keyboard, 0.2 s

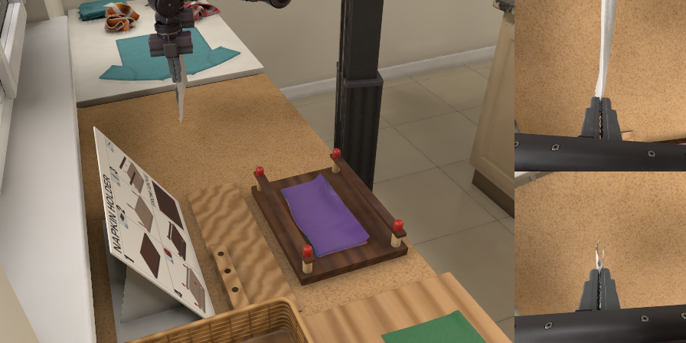R -271 588 1486, 0 100 0, 100 0 8, 2. L -253 586 1282, 1 100 0, 100 -1 9, 2. Base. Camera 814, -3 58 81, 100 5 0

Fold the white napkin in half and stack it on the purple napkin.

R> x2 L> x2
